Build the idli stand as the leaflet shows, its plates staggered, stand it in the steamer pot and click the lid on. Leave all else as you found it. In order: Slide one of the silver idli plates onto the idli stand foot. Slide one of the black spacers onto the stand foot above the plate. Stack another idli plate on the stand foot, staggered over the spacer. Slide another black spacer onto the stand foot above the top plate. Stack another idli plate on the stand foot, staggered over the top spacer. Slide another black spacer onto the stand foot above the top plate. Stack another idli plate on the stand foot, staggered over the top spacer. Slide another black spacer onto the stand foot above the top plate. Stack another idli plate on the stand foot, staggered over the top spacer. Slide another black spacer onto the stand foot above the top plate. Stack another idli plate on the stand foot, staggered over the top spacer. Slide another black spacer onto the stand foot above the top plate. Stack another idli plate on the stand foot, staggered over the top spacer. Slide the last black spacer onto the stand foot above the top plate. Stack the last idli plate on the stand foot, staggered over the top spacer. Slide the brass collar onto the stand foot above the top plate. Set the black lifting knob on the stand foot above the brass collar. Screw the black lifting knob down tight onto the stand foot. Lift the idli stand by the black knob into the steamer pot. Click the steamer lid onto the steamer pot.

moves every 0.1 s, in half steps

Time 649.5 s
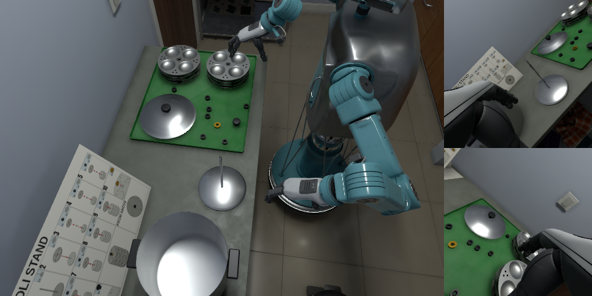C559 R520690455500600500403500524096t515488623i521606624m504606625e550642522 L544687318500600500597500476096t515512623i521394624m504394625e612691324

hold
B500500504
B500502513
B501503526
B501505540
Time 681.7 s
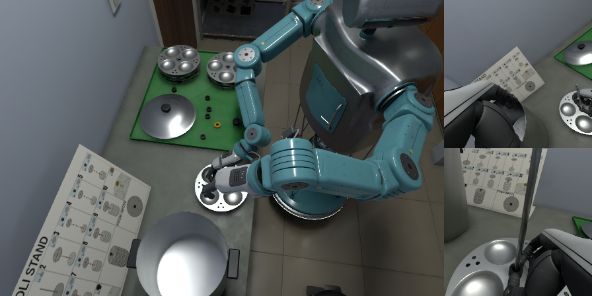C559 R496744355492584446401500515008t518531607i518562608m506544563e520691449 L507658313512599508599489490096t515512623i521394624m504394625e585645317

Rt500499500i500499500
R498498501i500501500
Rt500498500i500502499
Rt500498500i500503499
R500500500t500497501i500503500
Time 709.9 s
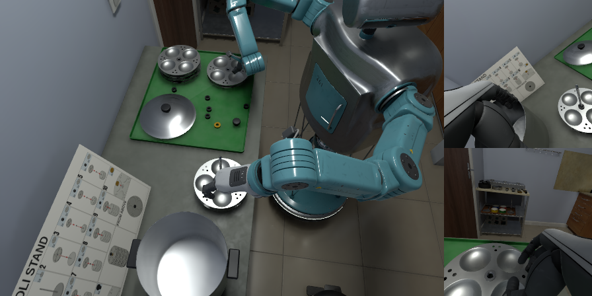C559 R513732486453584528552501586016t517526606i517568608m506544574e510652503 L507658313512599508599489490096t515512623i521394624m504394625e585645317

R476514514
R454528529502502499500
R449536534
R457536528
R476534514
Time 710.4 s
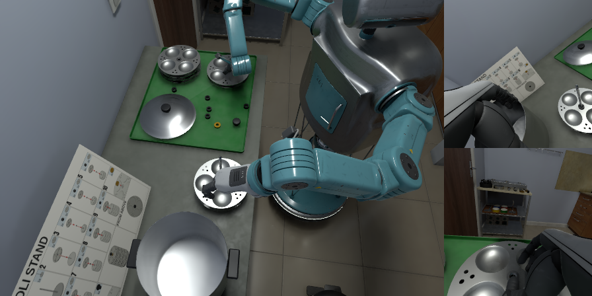C559 R503740492454584529552499585016t517526606i517568608m506544574e511656508 L507658313512599508599489490096t515512623i521394624m504394625e585645317

R491530506
R498518501e498520505
Re500512504
hold
hold
Rt499502500i500497500
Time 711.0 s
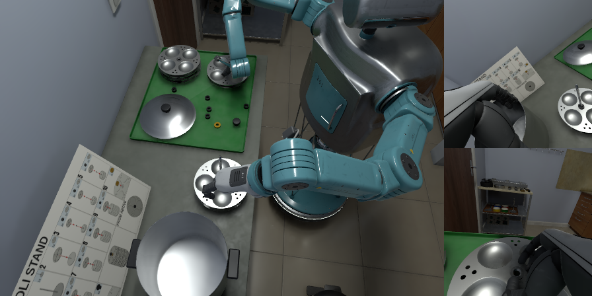C559 R502742492454584529552499585015t518526606i517568608m506544574e510659508 L507658313512599508599489490096t515512623i521394624m504394625e585645317

R500502500t500505500i501495500
hold
Ri501495500
Ri500495501
Rt499501501
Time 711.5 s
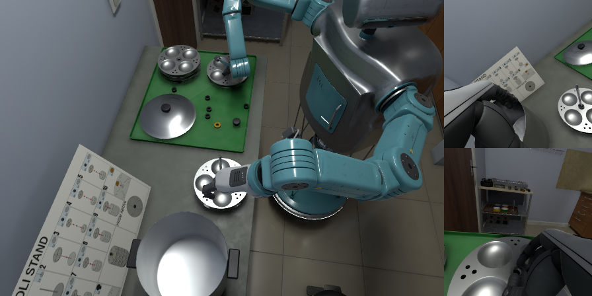C559 R502742492454584529552500585008t518530606i518562608m506544574e510659508 L508658313512599508599489490096t515512623i521394624m504394625e585645317

Rt499498500i499500500
Rt500501499i500498498m500500499
Rt500504498i501496497m500500497
Rt500505498i501495497
Rt500506498i501493497m500500497
R502500499m500500497
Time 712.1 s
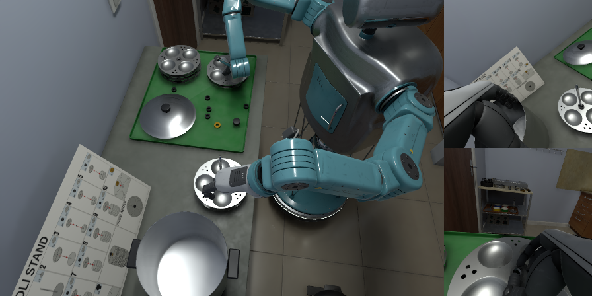C559 R502742492454584529552500585007t518531606i518562607m507544571e510659508 L507658313512599508599489490096t515512623i521394624m504394625e585645317

Rm500500497
Rm500500497
hold
Rm500500497
hold
R500498500m500500497
R500490500
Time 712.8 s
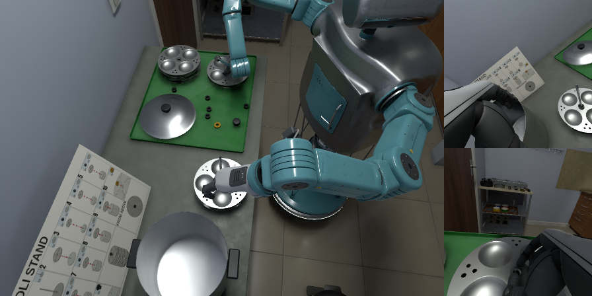C559 R502742492454584529552500585007t518531607i518562608m507544565e510659508 L507658313512599508599489490096t515512623i521394624m504394625e585645317

R500478500t499503498i501494498m500501498
R500468500500498500500t499501499i500496499m500501500
R499462498500494500500i501496498m500500501
R499450487500484500500m500500502
R500442472500476500500t500502498
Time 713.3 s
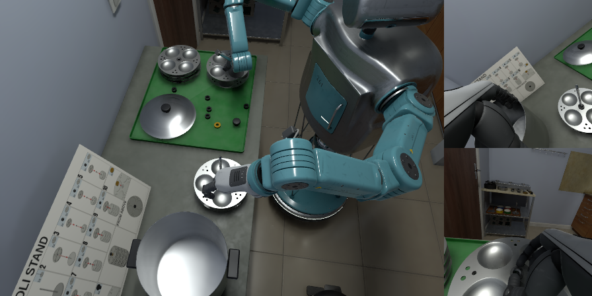C559 R502733491452584526547500588008t518531607i518561608m507544564e512653511 L507658313512599508599489490096t515512623i521394624m504394625e585645317

R497444445500470500500t500503498i501495498
R496452420500466500500t500504497m500500499
R495456407500464500500i501494497m500500498e494468427
R495458403500466500500t500505497i501493496e497466428
R495458403500466500500e502466430
